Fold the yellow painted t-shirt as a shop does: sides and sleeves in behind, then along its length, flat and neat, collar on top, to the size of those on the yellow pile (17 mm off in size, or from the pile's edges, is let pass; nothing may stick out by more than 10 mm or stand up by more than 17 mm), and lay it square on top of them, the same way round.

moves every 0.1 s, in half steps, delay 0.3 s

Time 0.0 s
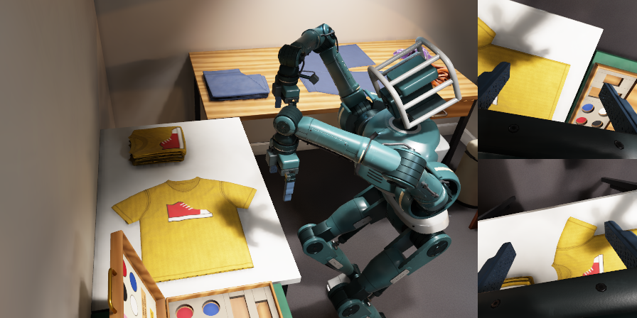C539 R542705557501600499524499403110e577662622 L535709479500600501524501403110e602668450

hold
B504499500
B515498500
B529496500
B543493500
B553491500
B558491500
B560491500
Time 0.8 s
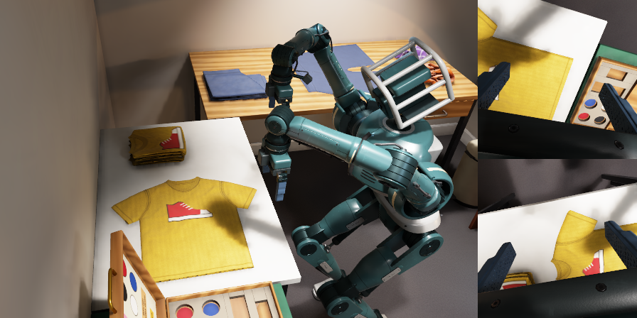C539 R531704556500600499524499403110e566662621 L524709477499600501524501403110e591668448

B557491500
B551492500
B540494500
B527496500
B512498500
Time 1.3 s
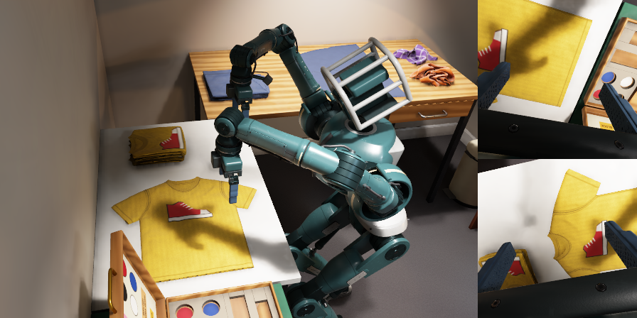C539 R500705553501600499524499403110e536662618 L492710475500600501524501403110e560668446

hold
hold
hold
hold
hold
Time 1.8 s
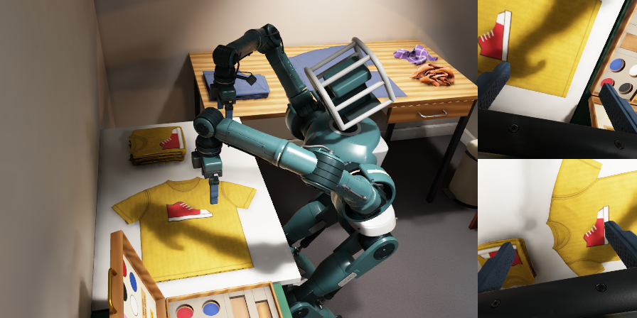C539 R493705552501600499524499403110e528662618 L486709474500600501524501403110e553668445

hold
E498505
E490523
E480545
E474556
E478547
hold
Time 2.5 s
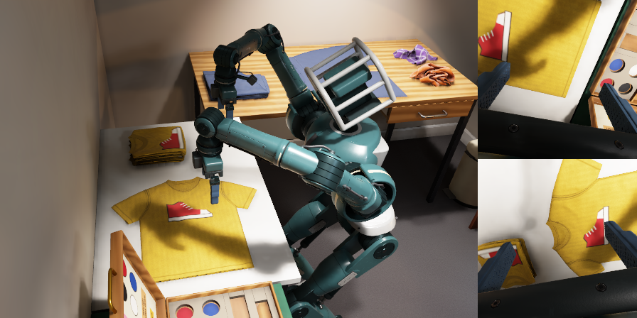C539 R493705552501600499524499403110e529662618 L486709474500600501524501403110e553668445

hold
hold
hold
hold
hold
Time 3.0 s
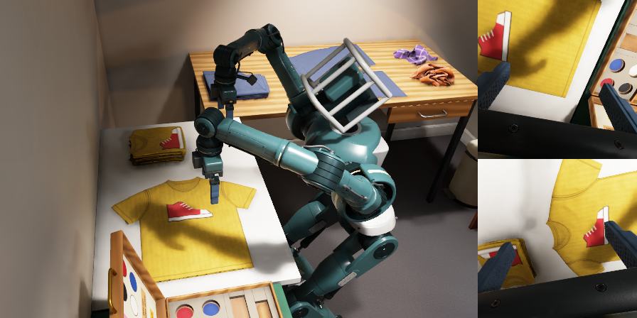C539 R493705552501600499524499403110e528662618 L486709474500600501524501403110e553668445

hold
L500500502
L499502508504498500500
L498506516510496501500
L500508526516492500500
L498508538522488498500
L499508550528486499500e499506494
L500506560534482497500e501506490
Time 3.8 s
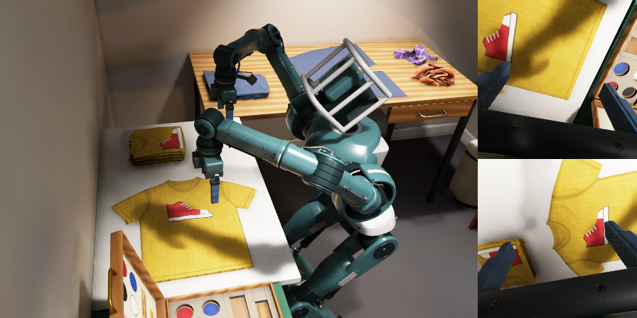C539 R493705552501600499524499403110e528662618 L485710477500600507528507404110e553669444

L502502566539478494500e497510486
L501496574545472490500e496516484
L502488583552468485500e496518482
L504476587556464479500e498520480
L502464585559460471500e496520480
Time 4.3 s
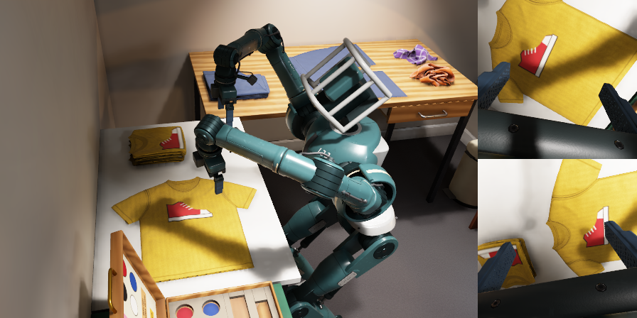C539 R493705552501600499524499403110e528662618 L486711494500592539546535418110e552672441

L500452580562458464500e496522478
L497438574567454454500e498526474
L492430564570454444500e498528474
L483420549573454435500e500528474
L475416532574454425500
